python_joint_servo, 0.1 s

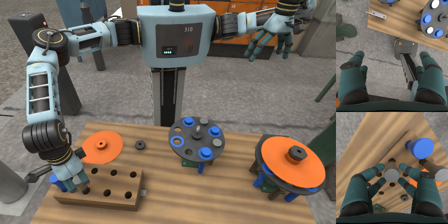R joints 103 54 -121 69 -75 73 -18, 545 -417 896, 1 0 -100, -88 -48 -1, 28, tips 19 -22 131, 19 22 131, -19 22 131, -19 -22 131. L joints 128 71 -88 121 -58 114 -33, 329 271 1162, 0 0 -100, 0 -100 0, 112, tips 19 66 131, 19 -66 131, -19 -66 131, -19 66 131. Torso joints 685. Base. Camera 845 -198 1441, -70 15 -69, 19 98 2
right.servo_j([1.792, 0.948, -2.118, 1.207, -1.310, 1.273, -0.316])
right.gripper.move(0.028)
right.move_thumb(0.019, -0.022, 0.131)
right.move_index(0.019, 0.022, 0.131)
right.move_middle(-0.019, 0.022, 0.131)
right.move_ring(-0.019, -0.022, 0.131)
left.servo_j([2.229, 1.246, -1.538, 2.120, -1.013, 1.997, -0.569])
left.gripper.move(0.112)
left.move_thumb(0.019, 0.066, 0.131)
left.move_index(0.019, -0.066, 0.131)
left.move_middle(-0.019, -0.066, 0.131)
left.move_ring(-0.019, 0.066, 0.131)
torso.move(0.685)
base.move(0.000, 0.000, 0.000)

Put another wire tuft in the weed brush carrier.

right.servo_j([1.794, 0.949, -2.118, 1.211, -1.311, 1.273, -0.313])
right.gripper.move(0.029)
right.move_thumb(0.018, -0.023, 0.131)
right.move_index(0.019, 0.022, 0.132)
right.move_ring(-0.019, -0.023, 0.131)
